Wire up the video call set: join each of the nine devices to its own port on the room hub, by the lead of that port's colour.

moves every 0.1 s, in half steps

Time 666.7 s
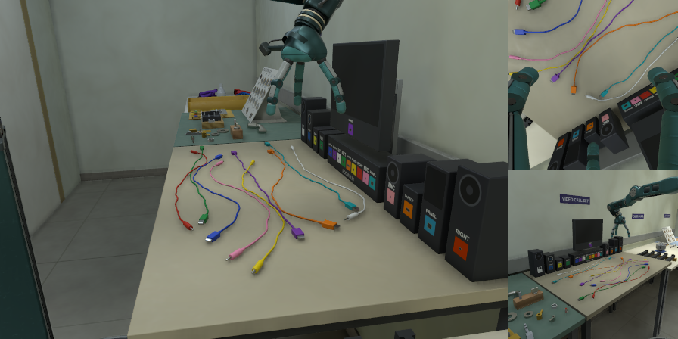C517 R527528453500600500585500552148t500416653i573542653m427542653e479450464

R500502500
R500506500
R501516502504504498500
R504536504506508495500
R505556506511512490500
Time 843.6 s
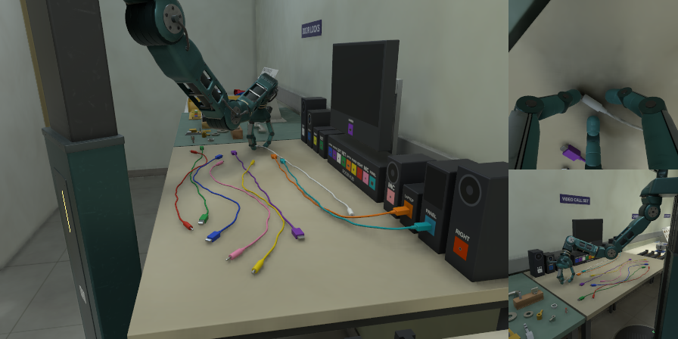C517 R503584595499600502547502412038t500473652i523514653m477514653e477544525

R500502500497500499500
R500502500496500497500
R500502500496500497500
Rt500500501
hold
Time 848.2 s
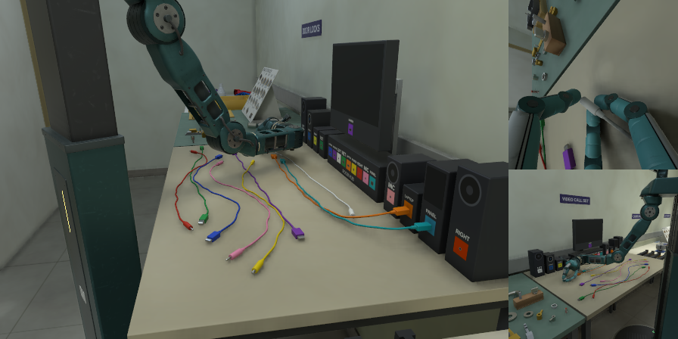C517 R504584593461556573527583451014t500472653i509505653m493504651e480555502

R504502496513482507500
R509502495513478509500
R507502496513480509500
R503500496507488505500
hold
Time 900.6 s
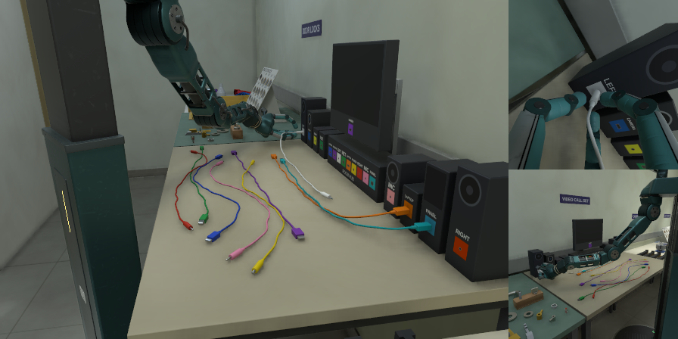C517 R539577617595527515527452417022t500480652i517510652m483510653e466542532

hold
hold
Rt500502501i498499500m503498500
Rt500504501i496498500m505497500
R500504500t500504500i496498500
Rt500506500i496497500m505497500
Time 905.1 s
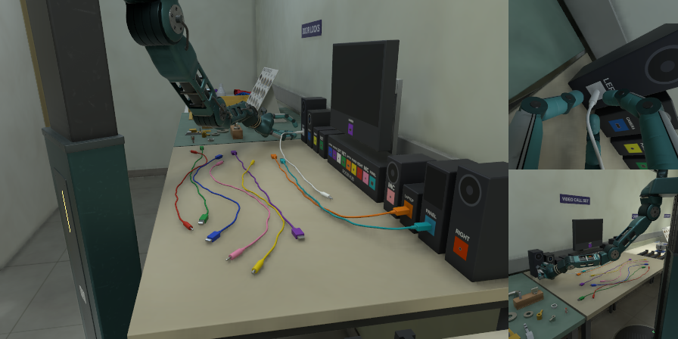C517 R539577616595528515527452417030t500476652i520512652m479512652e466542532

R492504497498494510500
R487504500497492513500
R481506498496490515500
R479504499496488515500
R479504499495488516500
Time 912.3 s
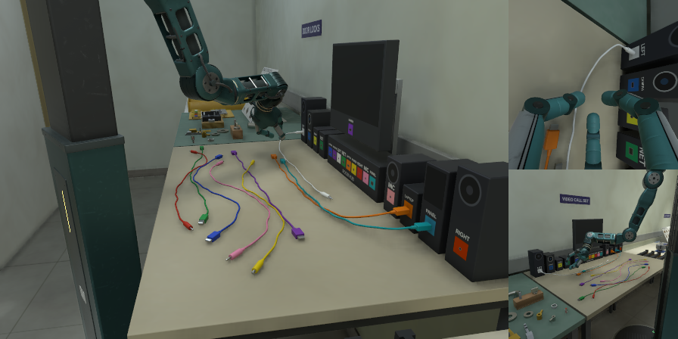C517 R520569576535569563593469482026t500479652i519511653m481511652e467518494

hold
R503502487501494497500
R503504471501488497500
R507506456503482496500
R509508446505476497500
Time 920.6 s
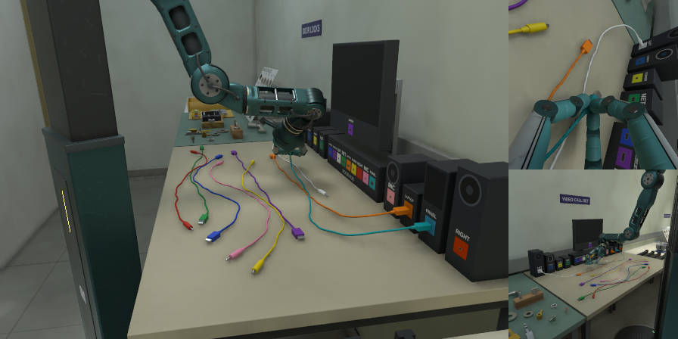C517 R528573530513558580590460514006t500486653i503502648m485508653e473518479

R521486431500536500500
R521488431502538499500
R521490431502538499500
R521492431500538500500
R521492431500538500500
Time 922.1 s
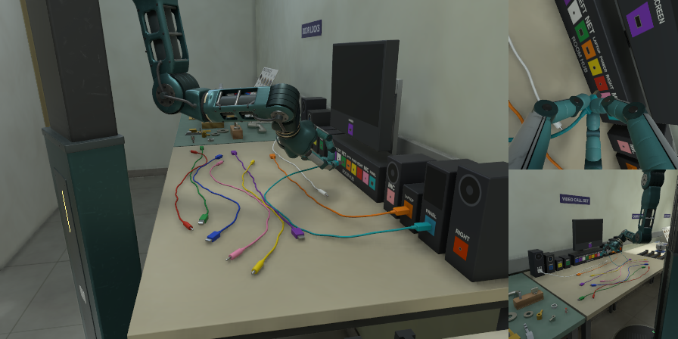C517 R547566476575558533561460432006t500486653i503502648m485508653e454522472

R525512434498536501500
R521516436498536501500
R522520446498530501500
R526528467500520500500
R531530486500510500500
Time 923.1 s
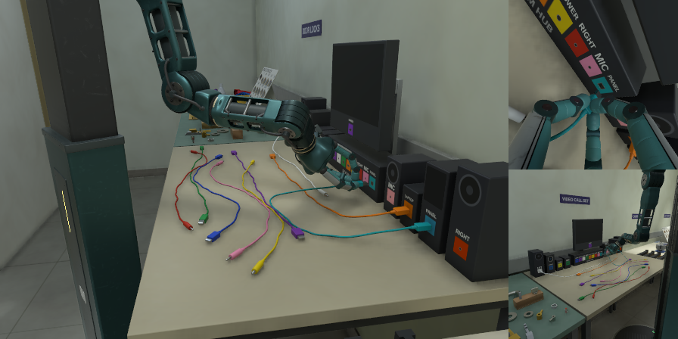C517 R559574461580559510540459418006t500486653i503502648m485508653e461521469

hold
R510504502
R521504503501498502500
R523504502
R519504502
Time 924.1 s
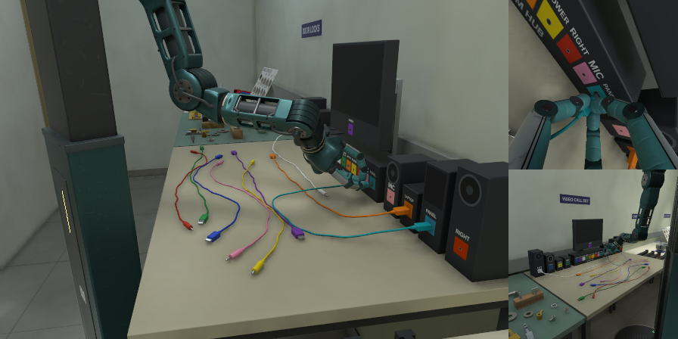C517 R563575462580559511541460418006t500486653i503502648m486508652e466519467

Rt500512494i495497497m515492492
R504502500t500514493i493496495m518490490
R509502500t500517491i492495493m521488487
R514502502i493496494
R521502501t500516491i495497496m520489488
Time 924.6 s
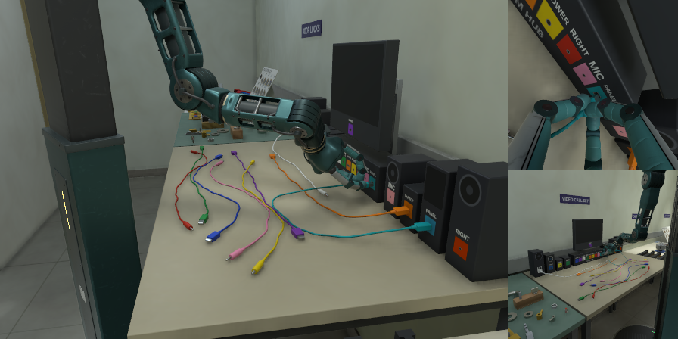C517 R564575462580560511541460418004t500487653i497498644m487508652e466519467

R525502501t500517490i495497496m521488487
R521506503t500515492i497498498m516491490
R514504502t500516492i496498498m517490489
R510502502t500499500i512507508m499501501
R510500502t500506497i505503505m506496497
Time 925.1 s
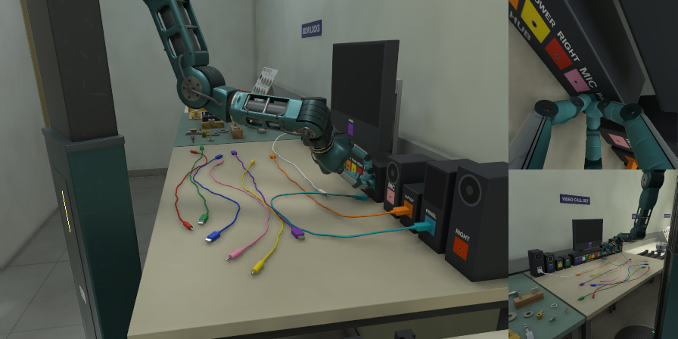C517 R568575463580559511541460418002t500487652i499499645m488507652e470518466

Rt500513493i498499499m514492491
Rt500516491i493496495m518489488
R510500502499500498500i494496496m517490489
Rt500515492
R509500500t500516492i493496496m517490489
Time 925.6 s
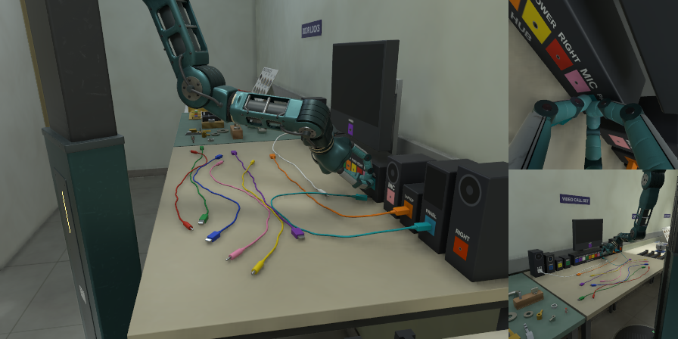C517 R568575463580560511541460418001t500488652i498499645m490506651e471518466

R499500498t500515492i494496496
R487498497m516491490
R476502497t500514493i495497497
R471502497i496498497m515492491
R470500497t500499500i511506507m498501501
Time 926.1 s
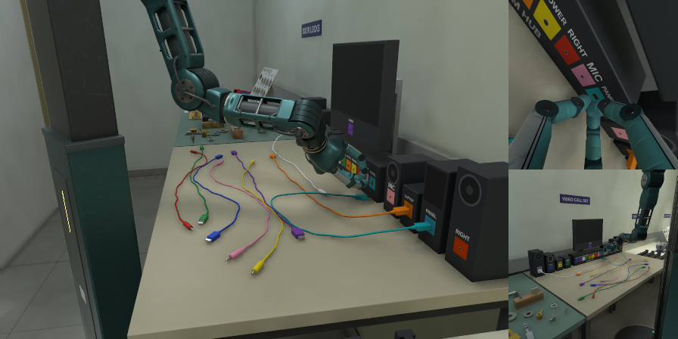C517 R564575462580559511541460418001t500488652i499499645m490506651e466519467

R470500495t500500501i512507507m500500501
R473502496t500501500
R477502498500498500500t500501500m501499501
R486502498
hold
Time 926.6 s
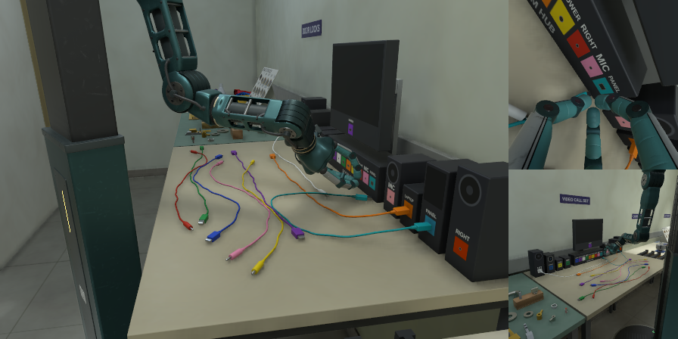C517 R558574461580559511541459418007t500488653i510506652m490506653e461521468

hold
hold
R494502501500504500500t500494500i505503501m495503500
R486500503500508500500t500490500i509505501m491505500
R475498504500514500500
R468496503501516497500i505503500
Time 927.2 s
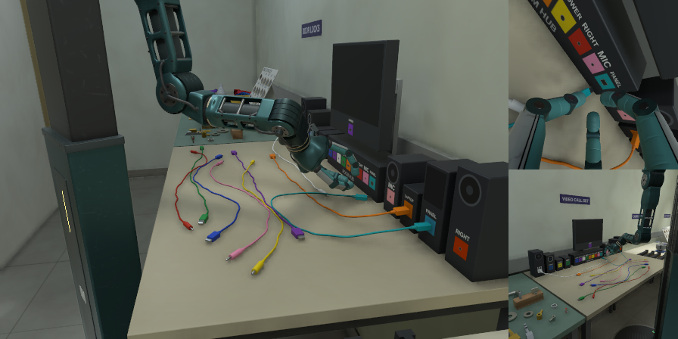C517 R555574462581559505535460416025t500479653i518510653m482510653e457521470

R466504504501518497500m498501500
R472512503500520500500
R487518505500516500500
R498520505500512500500
R502516504
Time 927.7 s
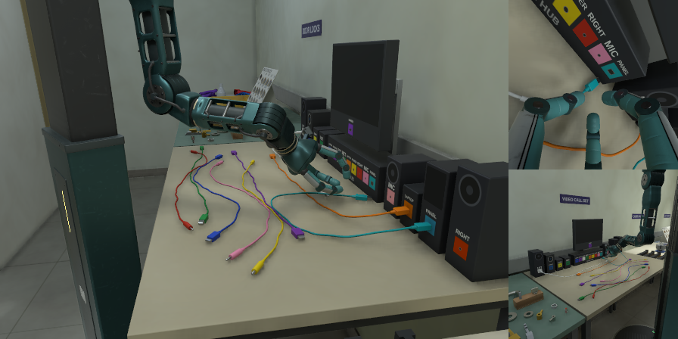C517 R550577462581558495523460411027t500478653i519511653m481511653e448522474

hold
hold
R500502500
R503502501500502500500
R513502503498506501500
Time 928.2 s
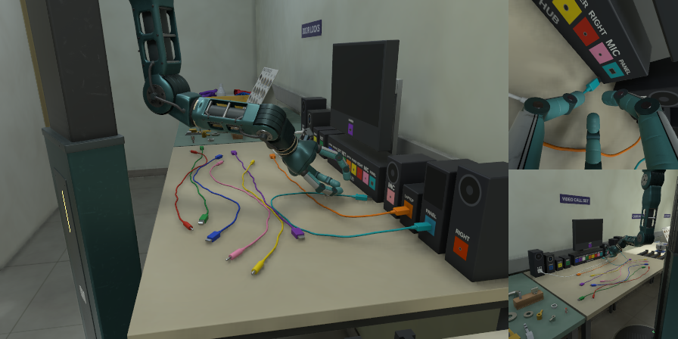C517 R550577462581559494523460411027t500478653i519511653m481511653e448522474

R524502503498510501500
R532504506500514500500
R538506508500516500500
R536512504500514500500
R530518501500508500500
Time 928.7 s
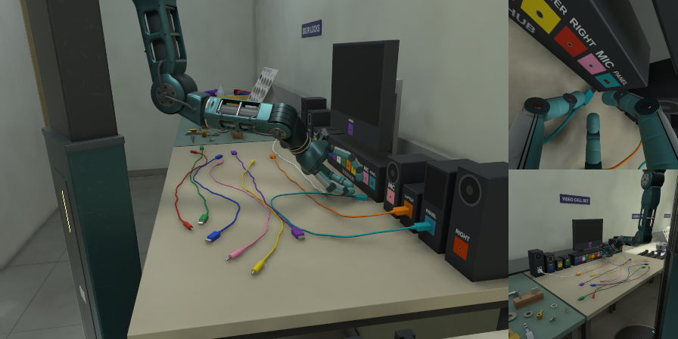C517 R559579463579559483511459409027t500478653i519511653m481511653e453522474

R523524497
R519526497
R512524496
R506520499
R504512498
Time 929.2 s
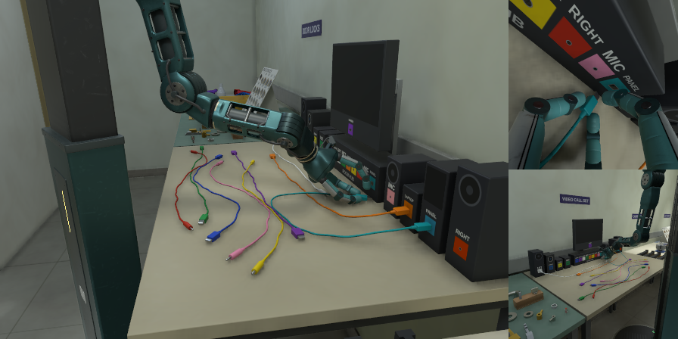C517 R563583463579559483511459409026t500479652i519511653m481511652e459521472

hold
hold
Rt500501501i497498500m502499501
R498508501t500504501i495497500m504498501
Rm504498500
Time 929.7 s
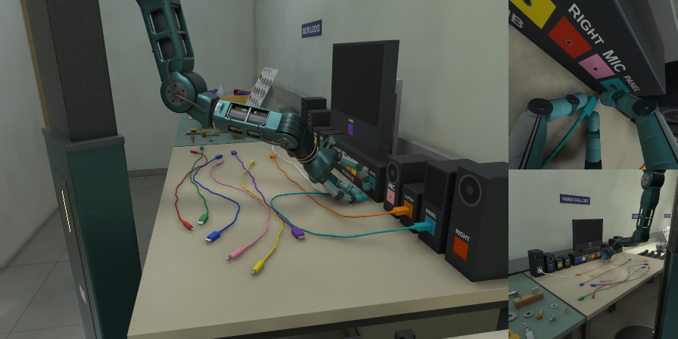C517 R563584463579558483511459409019t500483653i516509653m484509653e459521472

Rt500505500i495497500m505497500
Rt500501500m501499500
Rt500505497i493496496m508496496
Rt500510494i488493492m514492491
Rt500514493i485492490m518490489
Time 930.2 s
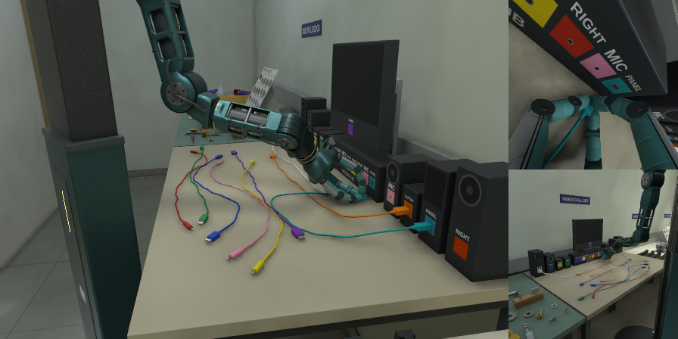C517 R563584463579559483511459409007t500485652i505503647m487508652e459521472

Rt500509496i495497497m512493494
Rt500505498i505503503m507496497
Rt500507497i504502503m509495495
Rt500508496i501500500m511494494
Rt500507497i500500499m509494495
R500502500
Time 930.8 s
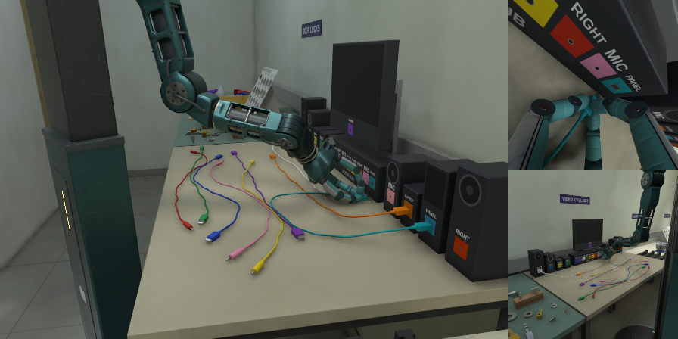C517 R563584463579559483511459409007t500485652i504502647m486508652e459521472

R500496500t500508496i499499500m511494494
R500488500t500507497i501500501m509495495
R498476501t500505498i502501502m507496496
R494466501
R487464500500494500500
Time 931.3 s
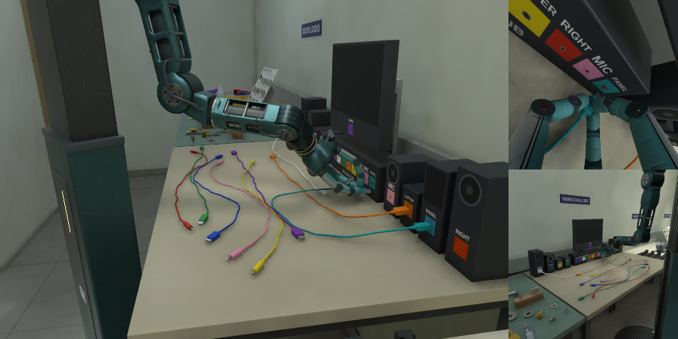C517 R562578463579559484512459409008t500485652i506503649m486508652e457521473

R480468496500486500500
R476472492500474500500
R473474487500468500500
R471476488500466500500t500507497i500500499m508495496
R475482490500468500500t500508496i498499498m510494495
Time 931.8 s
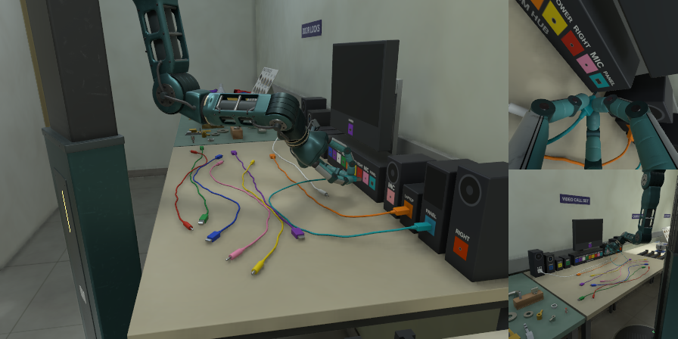C517 R556571461581559501531459414008t500485652i506503648m486508652e455522472

R493498495500478500500t500509496i496498498m512493494
R513516498500488500500t500508497i499499500m510494495
R523526502t500505498i502501502m507495497
R526524503
R515516504i502501501
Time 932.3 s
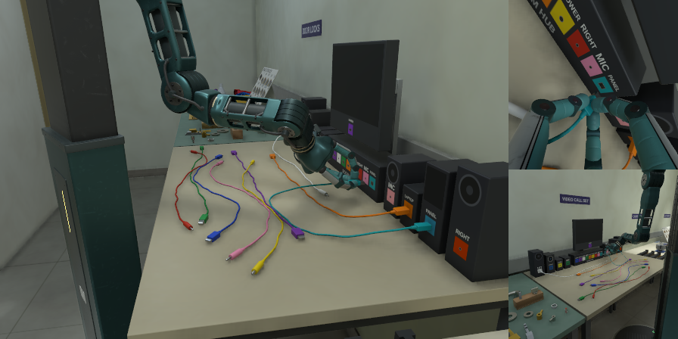C517 R558574461580559511541459418008t500485652i506503649m486508653e460521469

Rm508495496
hold
hold
R512504501500498500500
R522506500
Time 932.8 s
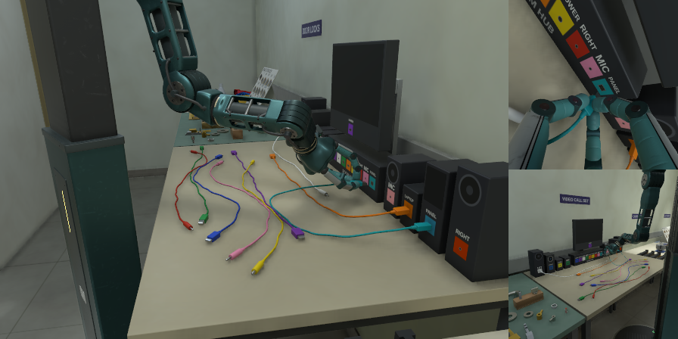C517 R559574462580559511541459418009t500485652i506503649m486508653e462520468

R525506501
R519504502
R515502504
R513502503
Rt500507497
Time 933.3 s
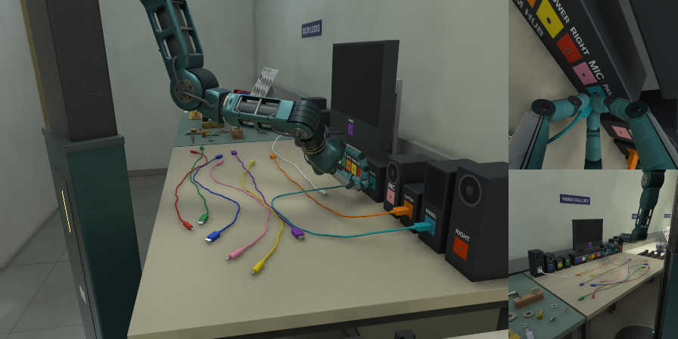C517 R564575462580559511541459419009t500485652i506504649m486508652e466519467

Rt500506497m507495496
R503502501m508495496
Rt500508496i498499498m510494494
Rt500509495i496498497m512493493
Rt500511495i495497497m513492493
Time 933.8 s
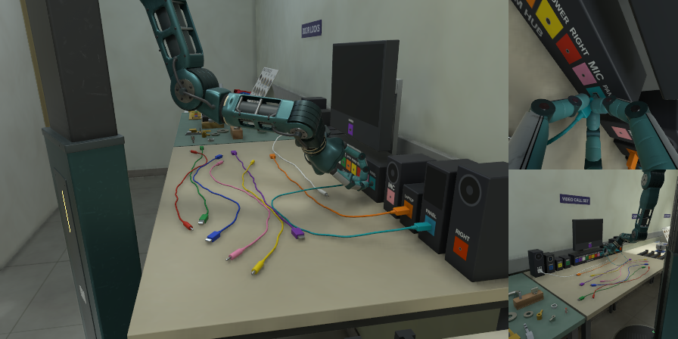C517 R564575462580559511541459419006t500485652i504502647m487508652e466519467

Rt500509496i498499499m511493494
Rt500505498i504502503m506496497
Rt500506497i504502502m507495496
Rt500508496i501501500m509494495
Rt500507497i501500500m508495496
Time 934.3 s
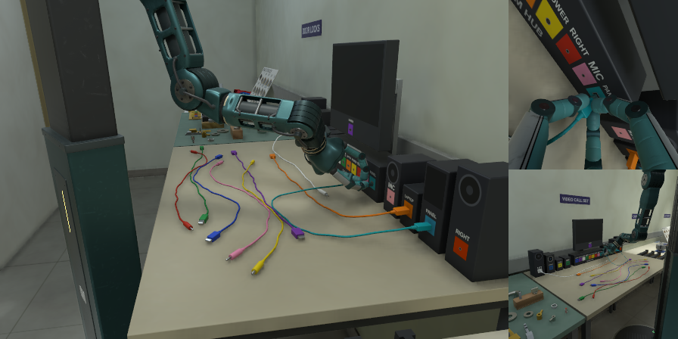C517 R564575462580559511541459419007t500485652i505503647m486508652e466519467

Rt500506497i501501501m507495497
Rm507495497
Rt500507497i500500501m508495496
Rt500508497i498499499m510494495
Rm510493495
Rt500507497m509494495
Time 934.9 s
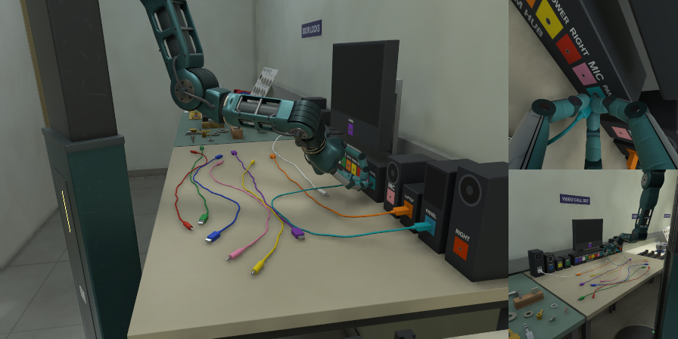C517 R564575462580559511541459419007t500485652i504503648m486508652e466519467

Rt500508496i498499499m511493494
Rt500510495i497498498m513492493
Rt500508496i500500499m510494495
Rt500505498i503502502m507495497
Rt500507496i502501501m509494495
Rt500509496i499500500m511493494
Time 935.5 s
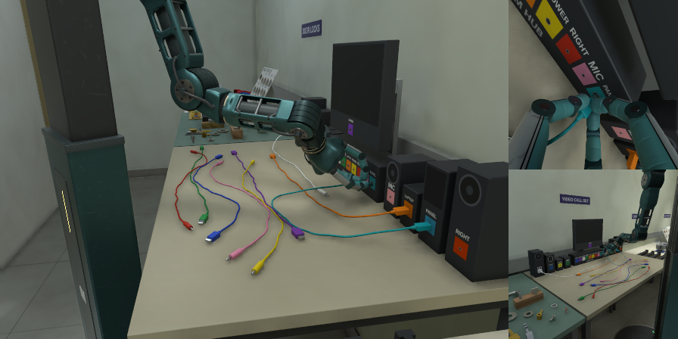C517 R564575462580559511541459419007t500485652i505503648m486508652e466519467

Rm512493494
Rt500505498i502501501m507495497
Rt500506497i502501501m508495496
Rt500508496i500500499m510494495
Ri498499499m511493494
Rt500505497i502501501m507495496
Rm508495496
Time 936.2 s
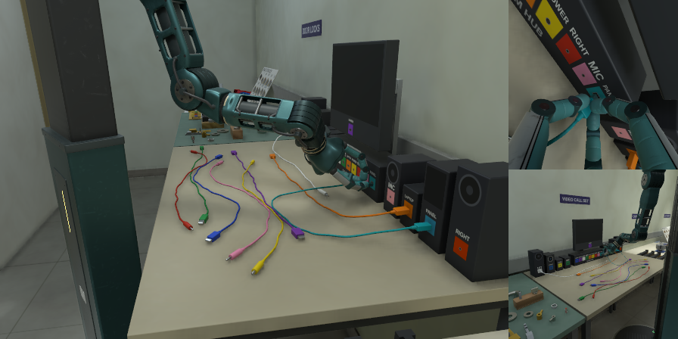C517 R564575462580559511541459419007t500485652i504502647m486508652e466519467

Rt500506497i501501501m508495496
Rt500506498i501501501m507496497
hold
hold
R501502502
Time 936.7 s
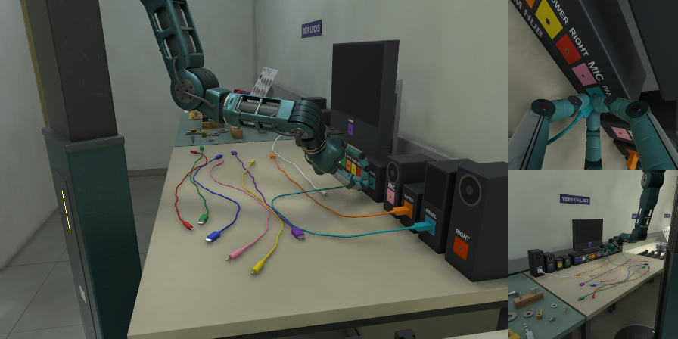C517 R564575462580559511541459419009t500485652i506504649m486508652e466519467

R504502503
R505502502
hold
R504502500t500506497i499500499m508495496
Rt500508496i497499498m510494495
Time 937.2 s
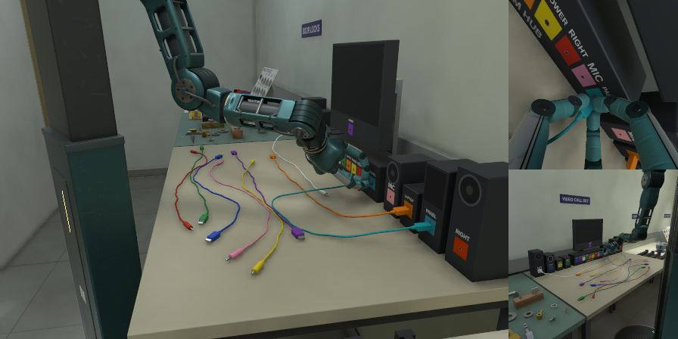C517 R565575463580559511541459419008t500485652i506503648m486508652e467519467

Rt500509496i496498498m512493494
Rt500514493i491495494m518489489
R507502501t500523486i482489485m529483478
R513502503t500530479i476486477m537478467
R517502503t500531478i481489481
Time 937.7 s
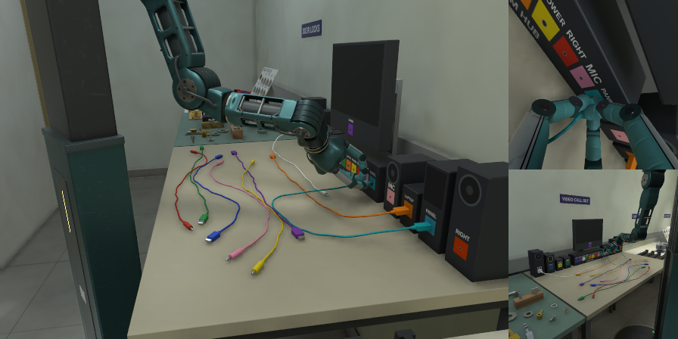C517 R566575463580559511541459418009t500489650i488493634m488507651e468519466

R517502503i486492487m537478467
R520504504t500527481i500500503
R524504503t500526482i505503508m535480468
R527504504t500525483m534480470
R531504504t500524484m532481472
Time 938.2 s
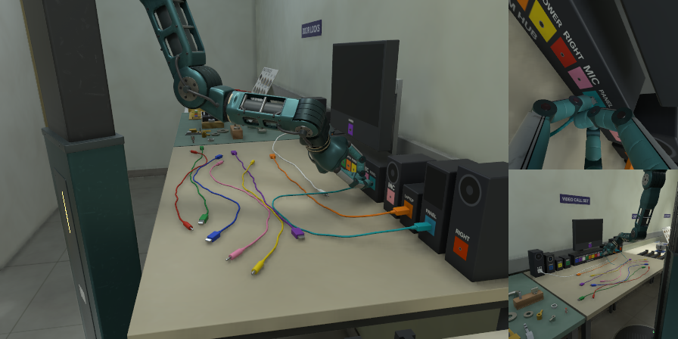C517 R566575463579560511542460418011t500489651i485491634m488507651e470518466

Rt500521486i504502503m529483477
Rt500517490i507504506m524486483
Rt500513493i510506508m520488487
R522508504t500512493m519489487
R520508504t500515491i503502502m523487484
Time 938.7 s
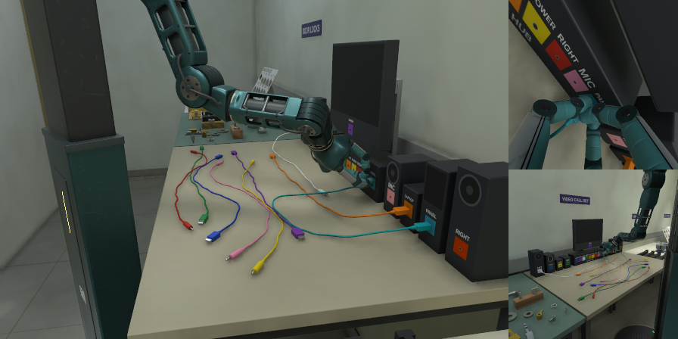C517 R568574463580559511541460418006t500489650i491495638m489506651e471518466

R508510503t500519488i498499498m526485480
R496508502t500522486i494497496m527484478
R491504500t500524484i493496495m528484475
R486504498t500521487i498499500m524486480
R487502497t500495504i526515520m493504506
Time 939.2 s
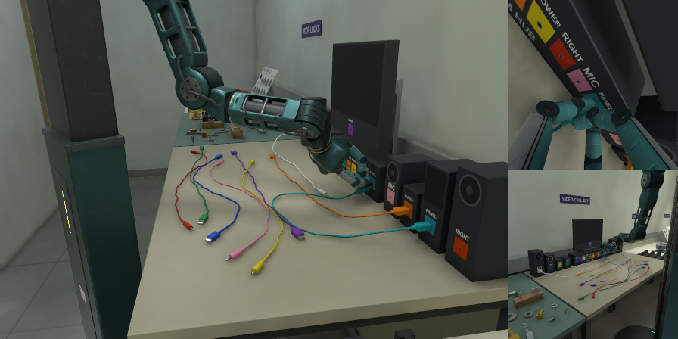C517 R567575463580559511541459419003t500492650i485491633m497502647e469518466

hold
Rt500497501i523513516
hold
Rt500502499
Rt500499501m500500499
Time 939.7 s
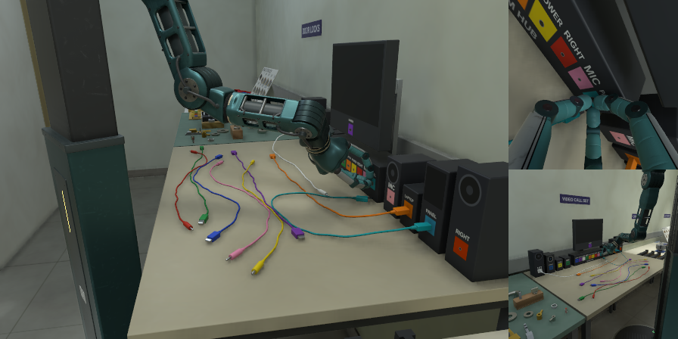C517 R567575463580559511541459419006t500488652i509505651m489506653e468519466

Rt500493500i508505501m495503499
Rt500490500i513507501m492505500
Ri514508501
Ri514508502
Ri513507502
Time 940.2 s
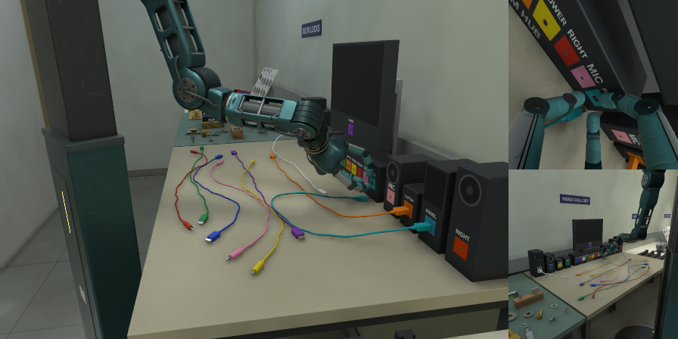C517 R566575463580559511541460418023t500479652i515509650m482510652e468519466

Ri512507503
R501500497
R491502496i511506504
R483506497
R480508496i506504503
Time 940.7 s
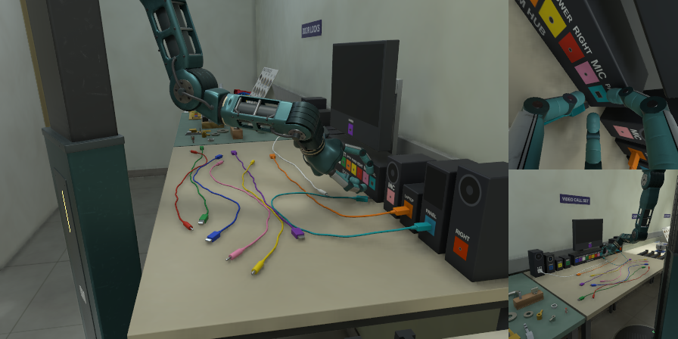C517 R563576462580559511541459419032t500478652i526515654m481511653e466519467

R486508498i500500501
R493504499i494496499
Ri492495498
hold
hold
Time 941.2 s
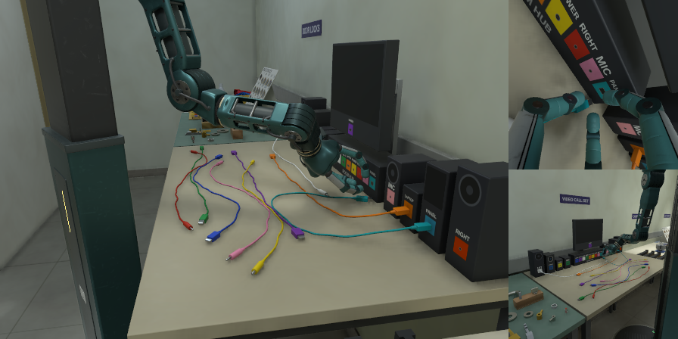C517 R561576462580559511541459419027t500478652i520511653m481511653e464520467

hold
R496500502500504500500
R492498502502508499500
R484496504502514499500
R479494506500518500500
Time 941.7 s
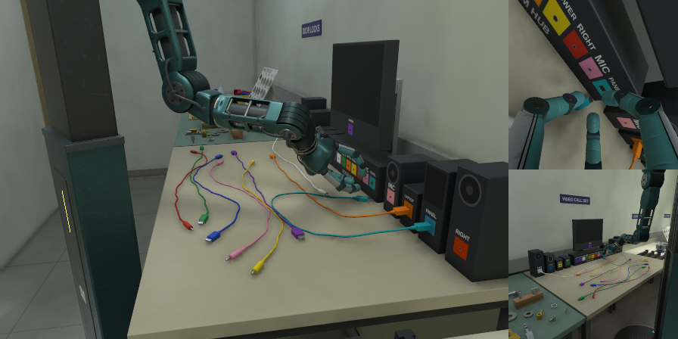C517 R559575462581559506535460415027t500478652i519511652m481511653e461521469

R473494509500524500500
R470494511499528498500
R465494511499530498500
R464496509499530498500
R473504509502526499500
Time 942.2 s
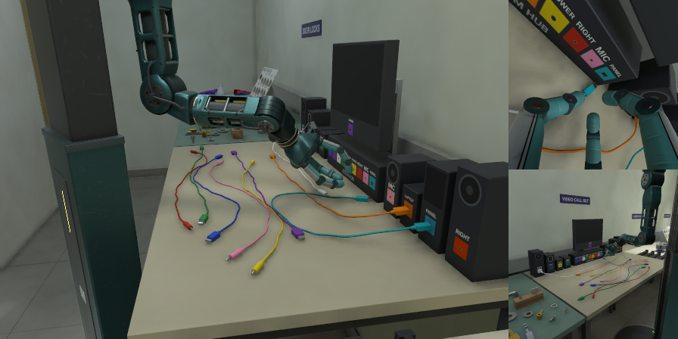C517 R551573464580558485512459410027t500478652i519511652m481511653e446522475

R487514509502522499500
R497520508500516500500
R504520507501512502500
R504512503
R503506501500502500500
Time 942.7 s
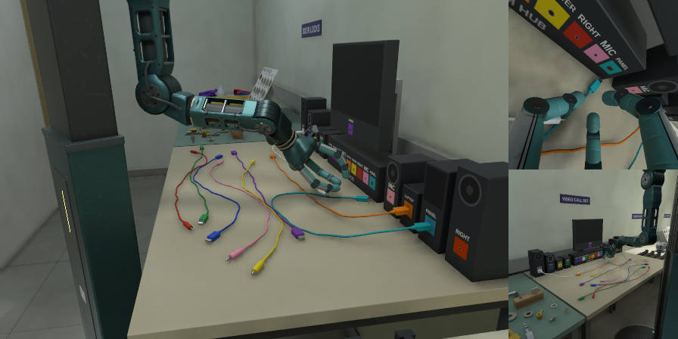C517 R551577465577559476502460408027t500478652i519511652m481511653e443522476

hold
hold
R515506495
R531510491500502500500
R543514487
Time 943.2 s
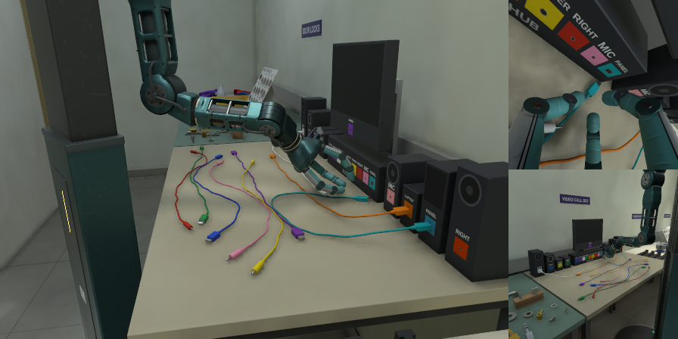C517 R555578464577559475501460408027t500478652i519511652m481511653e446522475

R545516486498502501500
R540520486
R530524489
R517524494
R507520496
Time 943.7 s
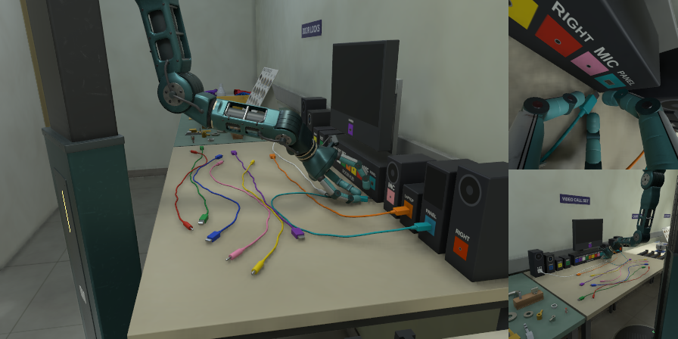C517 R563583462577559475501459409027t500478652i519511652m481511653e457521473

R502512499
hold
hold
Rt500504501i495497500m504498500
Rt500509501i491495500
Rt500504500i496498500m504498500
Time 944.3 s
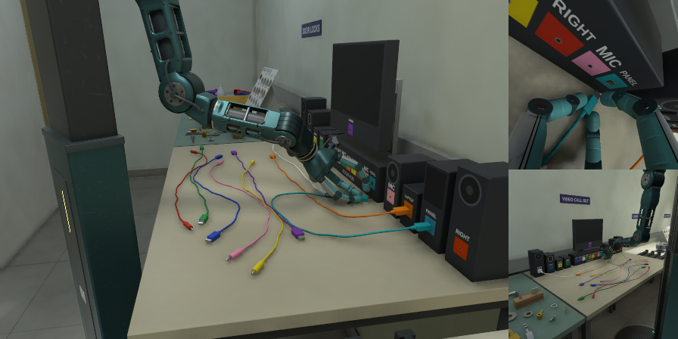C517 R563584462577558475501459409018t500484653i515509653m484509652e458521473

Ri495497500m500500501
R500504500t500504498i496498498m505497498
Rt500510496i490494494m511494494
Rt500515493i485492490m517490490
Rt500512494i490494493m515492491
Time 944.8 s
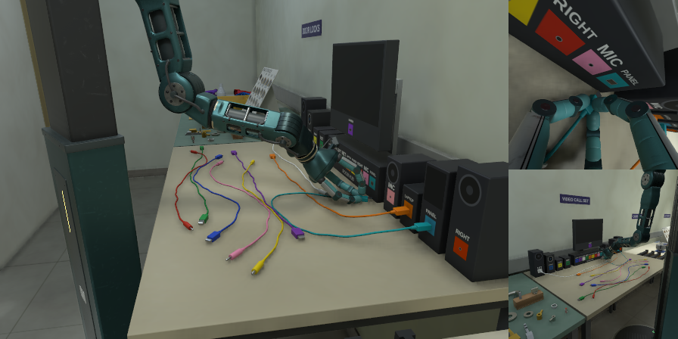C517 R563584461577559475501459409006t500486652i504502647m486508652e458521473

Rt500507497i501500501m509495496
Rt500505497i506504504m507496496
hold
Rt500506497
hold
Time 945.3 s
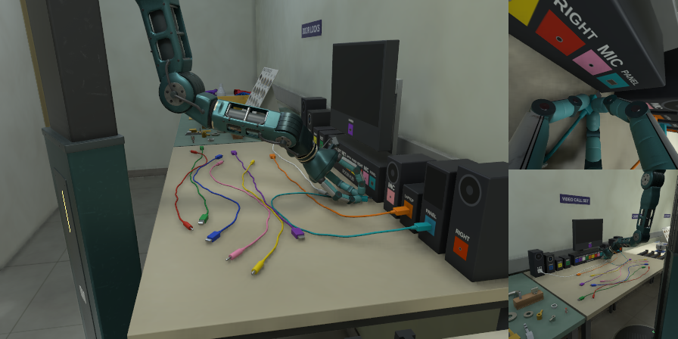C517 R563584461577559475501459409008t500486652i506503648m486508652e458521473

hold
R500496500
R500488500
R496476502
R492470502
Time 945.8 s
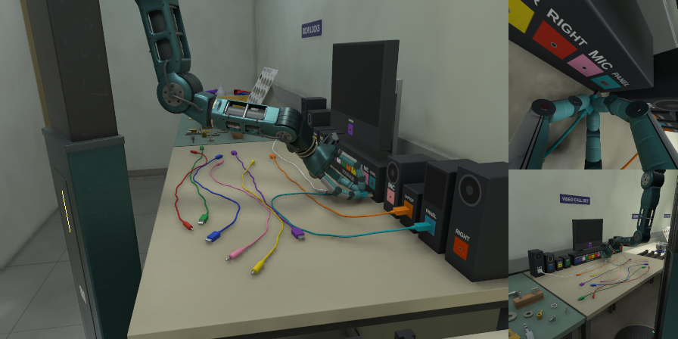C517 R562580462577559475501459409009t500486652i506504649m486508652e456521473

R489468501500494500500
R486470498500486500500
R482476496500476500500
R479482495500470500500
R477482494500466500500
